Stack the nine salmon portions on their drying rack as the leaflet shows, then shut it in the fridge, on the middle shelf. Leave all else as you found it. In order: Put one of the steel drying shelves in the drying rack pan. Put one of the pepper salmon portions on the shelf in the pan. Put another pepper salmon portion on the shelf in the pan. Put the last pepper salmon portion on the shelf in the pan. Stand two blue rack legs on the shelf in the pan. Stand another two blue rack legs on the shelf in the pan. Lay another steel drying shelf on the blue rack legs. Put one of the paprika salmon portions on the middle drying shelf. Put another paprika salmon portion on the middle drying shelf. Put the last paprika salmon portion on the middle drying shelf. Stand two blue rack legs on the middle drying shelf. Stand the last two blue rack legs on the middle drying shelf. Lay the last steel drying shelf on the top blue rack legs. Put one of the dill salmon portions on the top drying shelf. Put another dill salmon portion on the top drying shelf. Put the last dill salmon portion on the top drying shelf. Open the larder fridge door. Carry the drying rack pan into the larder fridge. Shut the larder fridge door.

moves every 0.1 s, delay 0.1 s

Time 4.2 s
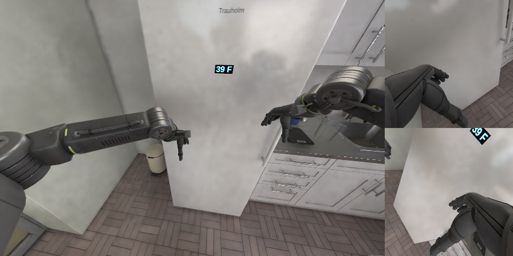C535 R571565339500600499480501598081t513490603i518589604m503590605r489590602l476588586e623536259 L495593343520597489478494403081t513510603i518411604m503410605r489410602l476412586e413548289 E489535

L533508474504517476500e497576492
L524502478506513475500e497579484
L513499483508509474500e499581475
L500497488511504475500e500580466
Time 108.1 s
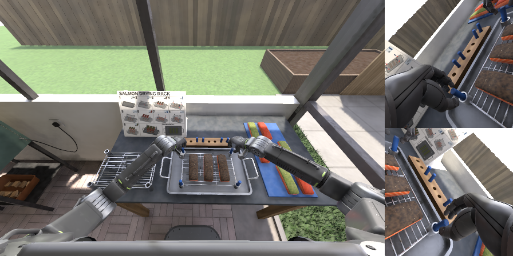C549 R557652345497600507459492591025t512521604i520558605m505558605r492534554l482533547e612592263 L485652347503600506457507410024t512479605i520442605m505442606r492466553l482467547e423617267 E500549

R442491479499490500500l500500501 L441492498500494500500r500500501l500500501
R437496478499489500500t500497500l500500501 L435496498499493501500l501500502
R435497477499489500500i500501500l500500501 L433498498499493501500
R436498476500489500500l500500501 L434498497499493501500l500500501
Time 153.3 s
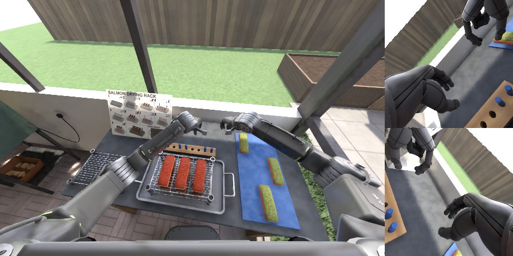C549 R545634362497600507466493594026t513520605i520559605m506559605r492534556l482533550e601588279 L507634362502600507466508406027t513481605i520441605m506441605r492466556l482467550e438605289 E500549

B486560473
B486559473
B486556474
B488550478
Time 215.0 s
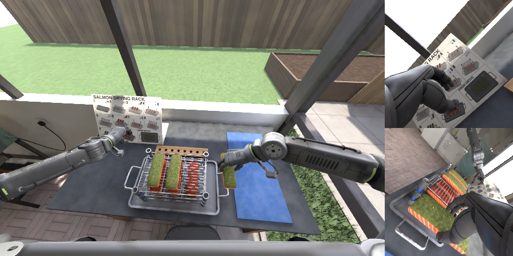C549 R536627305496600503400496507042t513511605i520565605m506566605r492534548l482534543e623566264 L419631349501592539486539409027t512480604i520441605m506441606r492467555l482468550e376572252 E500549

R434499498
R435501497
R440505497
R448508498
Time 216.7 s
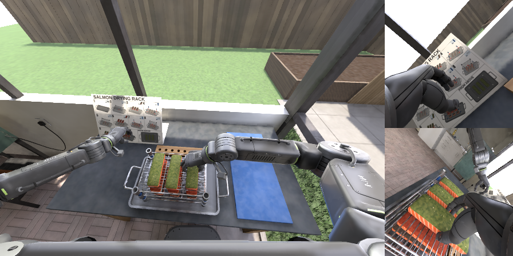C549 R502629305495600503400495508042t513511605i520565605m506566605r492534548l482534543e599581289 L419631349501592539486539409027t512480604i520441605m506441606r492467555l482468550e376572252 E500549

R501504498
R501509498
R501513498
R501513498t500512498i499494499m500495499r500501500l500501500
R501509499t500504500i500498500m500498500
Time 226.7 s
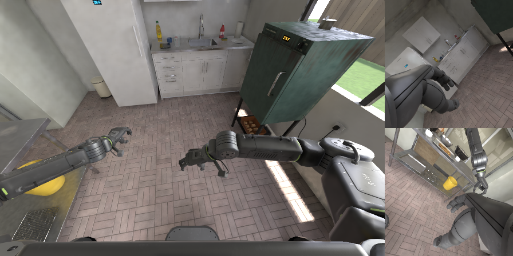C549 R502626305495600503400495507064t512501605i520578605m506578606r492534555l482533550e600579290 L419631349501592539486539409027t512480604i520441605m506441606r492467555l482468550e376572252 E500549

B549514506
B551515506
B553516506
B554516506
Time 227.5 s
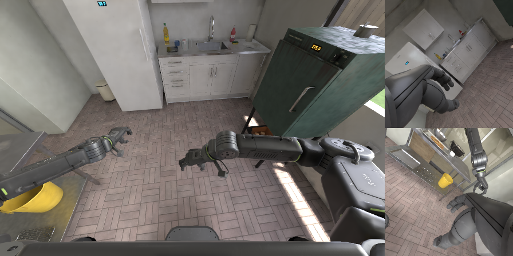C549 R502626305495600503400495507064t512501605i520578605m506578606r492534555l482533550e600579290 L419631349501592540486539409027t512480604i520441605m506441606r492467555l482468550e376572252 E500549

B559518507
B560518507
B561518507
B562518507
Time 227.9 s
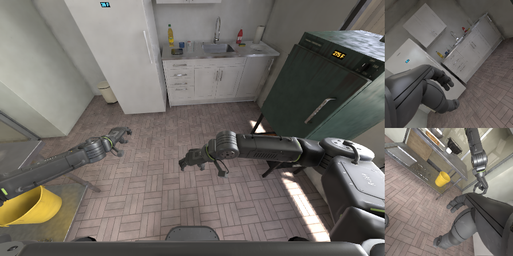C549 R502626305495600503400495507064t512501605i520578605m506578606r492534555l482533550e600579290 L419631349501592539486539409027t512480604i520441605m506441606r492467555l482468550e376572252 E500549

B562519507
B562519507
B562518507
B563518507
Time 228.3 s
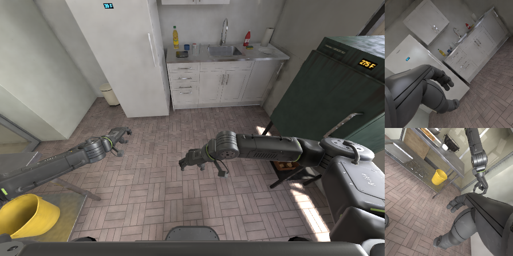C549 R502626305495600503400495507064t512501605i520578605m506578606r492534555l482533550e600579290 L419631349501592539486539409027t512480604i520441605m506441606r492467555l482468550e376572252 E500549

B563518507
B562519507
B561519507
B561518506
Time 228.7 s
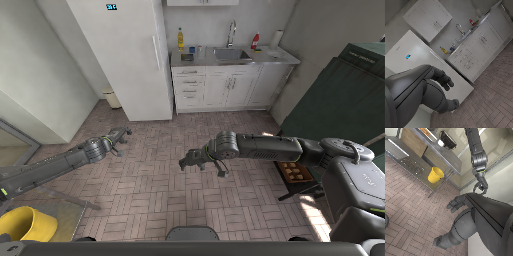C549 R501626305495600503400495507064t512501605i520578605m506578606r492534555l482533550e600579290 L419631349501592539486539409027t512480604i520441605m506441606r492467555l482468550e376572252 E500549

B560517507
B559518507
B558518507
B558517506
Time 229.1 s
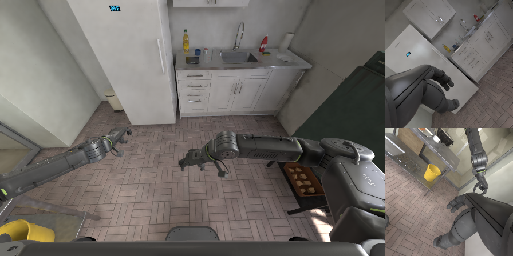C549 R502626305495600503400495507064t512501605i520578605m506578606r492534555l482533550e600579290 L419631349501592539486539409027t512480604i520441605m506441606r492467555l482468550e376572252 E500549

B557516506
B555516506
B553516506
B552516506
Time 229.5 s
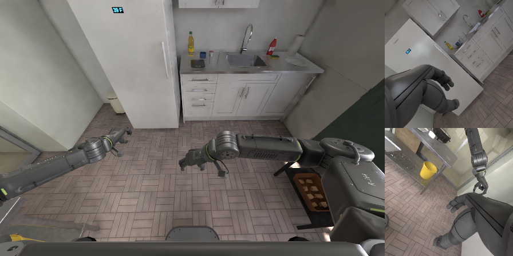C549 R502626305495600503400495507064t512501605i520578605m506578606r492534555l482533550e600578289 L419631349501592539486539409027t512480604i520441605m506441606r492467555l482468550e377572251 E500549

B551515506
B549514506
B547514505
B545513505
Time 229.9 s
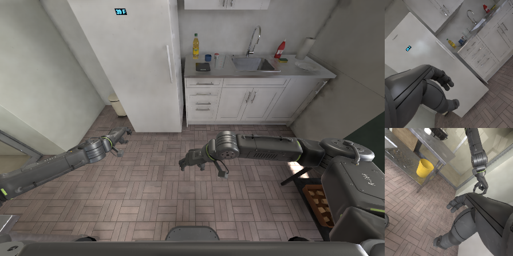C549 R502626305495600503400495507064t512501605i520578605m506578606r492534555l482533550e600579290 L419631349501592539486539409027t512480604i520441605m506441606r492467555l482468550e377572252 E500549

B543513505
B540512505
B538511504
B536510504
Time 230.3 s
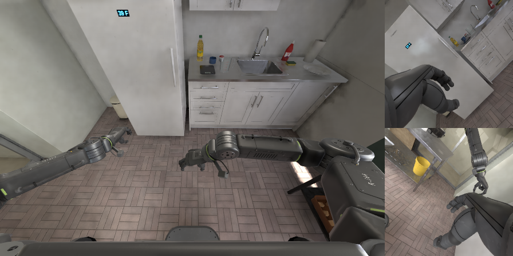C549 R502626305495600503400495507064t512501605i520578605m506578606r492534555l482533550e600578289 L419631349501592539486539409027t512480604i520441605m506441606r492467555l482468550e376572251 E500549

B534510504
B532510504
B529509503
B526507503
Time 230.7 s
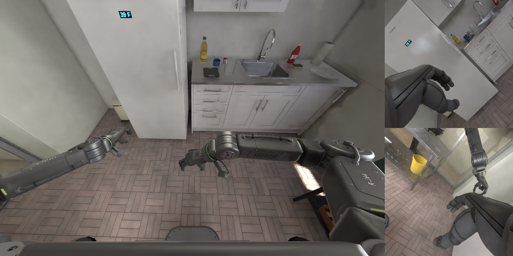C549 R502626305495600503400495507064t512501605i520578605m506578606r492534555l482533550e600579289 L419631349501592539486539409027t512480604i520441605m506441606r492467555l482468550e376572251 E500549

B523507502
B521506502
B518505502
B516504502
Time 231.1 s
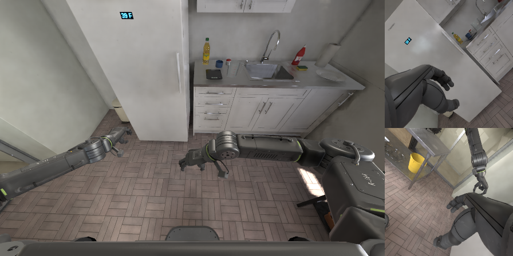C549 R502626305495600503400495507064t512501605i520578605m506578606r492534555l482533550e600578289 L419631349501592539486539409027t512480604i520441605m506441606r492467555l482468550e377572251 E500549

B513504501
B510503501
B507502501
hold
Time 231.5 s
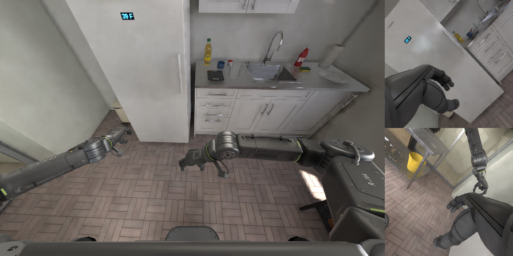C549 R502626305495600503400495507064t512501605i520578605m506578606r492534555l482533550e600578289 L419631349501592539486539409027t512480604i520441605m506441606r492467555l482468550e377572251 E500549

hold
hold
B501500500
B505500500
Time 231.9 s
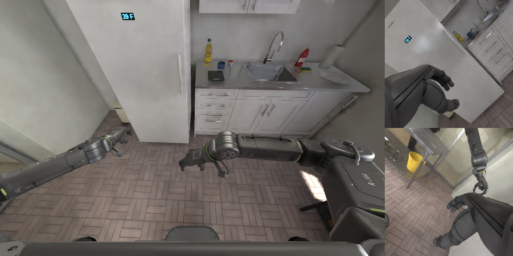C549 R502626305495600504400495507064t512501605i520578605m506578606r492534555l482533550e600579290 L419631349501592540486539409027t512480604i520441605m506441606r492467555l482468550e376572252 E500549

B511499499
B517498499
B524498499
B531498499
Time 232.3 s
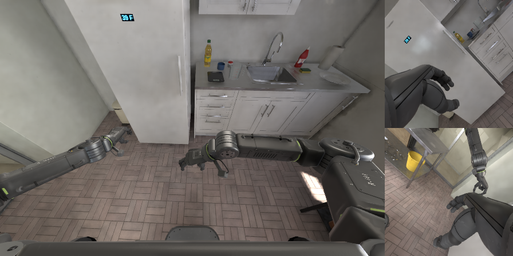C549 R502626306495600504400495507064t512501605i520578605m506578606r492534555l482533550e600579291 L419631350501592540486539409027t512480604i520441605m506441606r492467555l482468550e377573253 E500549

B536497498
B541496498
B546496497
B550496497
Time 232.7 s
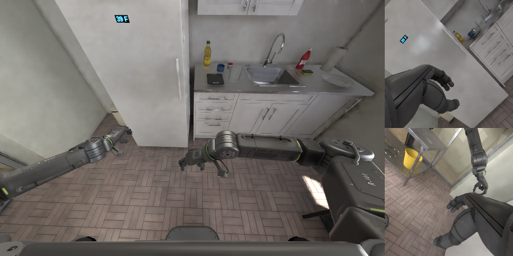C549 R502626305495600503400495507064t512501605i520578605m506578606r492534555l482533550e600579290 L419631350501592540486539409027t512480604i520441605m506441606r492467555l482468550e377573253 E500549

B553495497
B555495497
B556495497
B557495497
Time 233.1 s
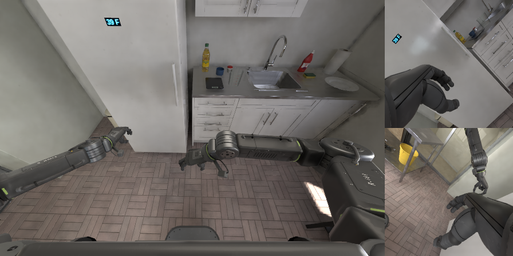C549 R502626305495600503400495507064t512501605i520578605m506578606r492534555l482533550e600579290 L419631349501592539486539409027t512480604i520441605m506441606r492467555l482468550e377572252 E500549

B557495497
B556495497
B554496497
B551496498
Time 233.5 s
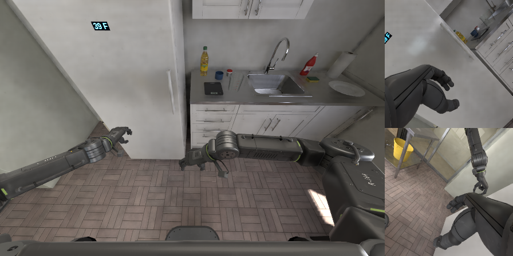C549 R502626305495600503400495507064t512501605i520578605m506578606r492534555l482533550e600579290 L419631349501592539486539409027t512480604i520441605m506441606r492467555l482468550e377572252 E500549

B548496498
B544496498
B539497498
B533497498
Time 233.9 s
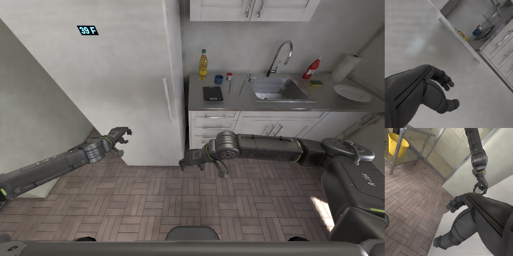C549 R502626304495600503400495507064t512501605i520578605m506578606r492534555l482533550e600578289 L419631349501592539486539409027t512480604i520441605m506441606r492467555l482468550e376572251 E500549

B527497498
B521498499
B515499499
B508499500
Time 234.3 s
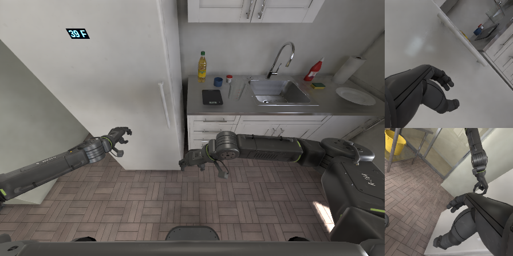C549 R502626304495600503400495507064t512501605i520578605m506578606r492534555l482533550e600578289 L419631348501592539486539409027t512480604i520441605m506441606r492467555l482468550e376572251 E500549

hold
hold
hold
hold
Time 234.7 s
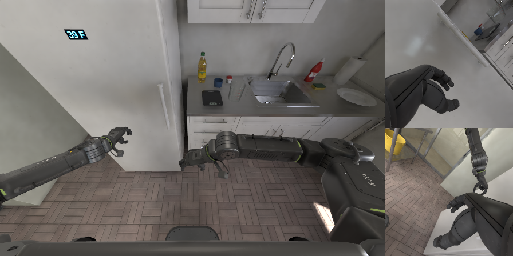C549 R502626304495600503400495507064t512501605i520578605m506578606r492534555l482533550e600579289 L419631349501592540486539409027t512480604i520441605m506441606r492467555l482468550e376572251 E500549

hold
hold
Rt514506501i500507499m500503500r500500501
Rt538528495i501519494m499512500r499500514l501498504
